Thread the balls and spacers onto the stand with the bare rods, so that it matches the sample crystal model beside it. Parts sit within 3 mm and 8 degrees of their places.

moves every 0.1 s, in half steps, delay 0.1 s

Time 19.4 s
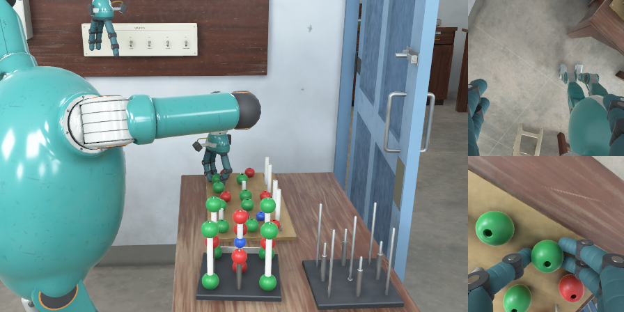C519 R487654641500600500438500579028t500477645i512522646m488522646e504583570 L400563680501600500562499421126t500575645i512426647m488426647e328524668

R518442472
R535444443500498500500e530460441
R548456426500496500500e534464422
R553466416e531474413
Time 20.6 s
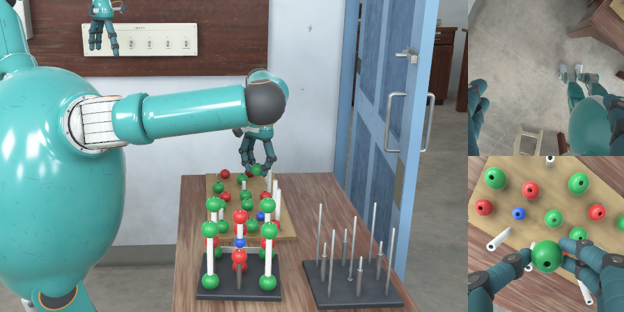C519 R516629594500600500433500574028t500477645i512522646m488522646e514566522 L400563680501600500562499421126t500575645i512426647m488426647e328525669

R554470413500496500500
R556468412
R557470414498498501500
R555470415498496501500e474480444
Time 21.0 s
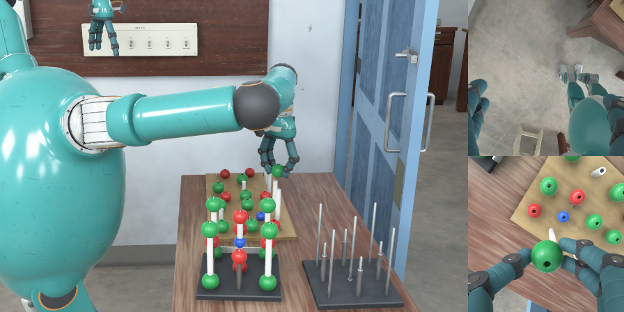C519 R528622575500600500432500573028t500477645i512522646m488522646e510563504 L399563680501600500562499421126t500575645i512426647m488426647e328525669

R554470413
R554468413499498498500
R554472413499496498500
R556474412
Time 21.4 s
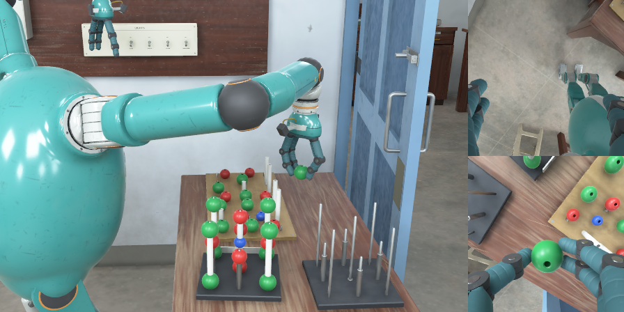C519 R541615556500600500430500571028t500477645i512522646m488522646e504559493 L399563680501600500562499421126t500575645i512426647m488426647e328524668

R555478410500498500500
R555482410498496501500
R555486410
R555490410499496498500
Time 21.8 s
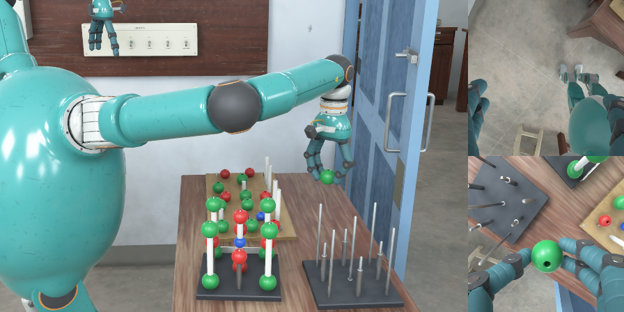C519 R553611536500600500428500569028t500477645i512522646m488522646e499558486 L399563680501600500562499421126t500575645i512426647m488426647e328524668

R555494410499496498500
R557496408
R557498410498498501500e508502512
R555500410498496501500e514502521
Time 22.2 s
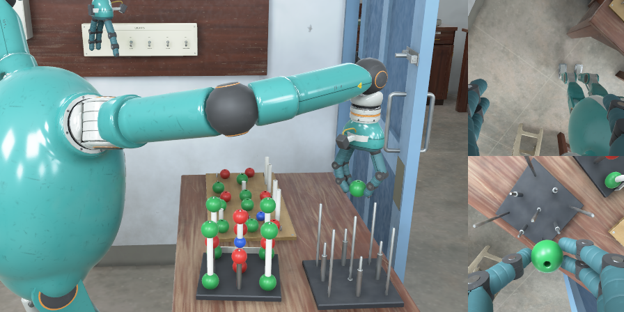C519 R566609516500600501427499568028t500477645i512522646m488522646e499559484 L399563680501600500562499421126t500575645i512426647m488426647e328524668

R553500416499496498500
R548500426499496498500
R536502445
R522500465
